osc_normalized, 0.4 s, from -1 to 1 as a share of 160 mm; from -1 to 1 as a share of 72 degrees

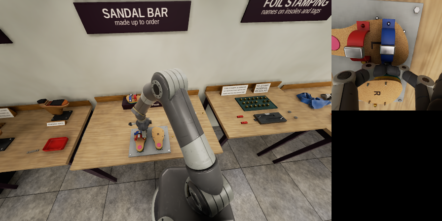R 486 319 883, 0 0 -100, 100 9 0, 0, tips 0 -12 158, 30 125 157, 0 8 160, -30 125 157. Base. Camera 17 155 1701, 65 -1 -76, -1 -100 0

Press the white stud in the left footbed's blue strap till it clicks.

[-0.010, -0.007, -0.112, 0.000, 0.000, 0.000, 1.00, 0.000, 0.008, -0.003, 0.000, -0.048, 0.040, 0.000, -0.017, -0.008, 0.000, -0.065, 0.050, 0.000, 0.000, 0.000]
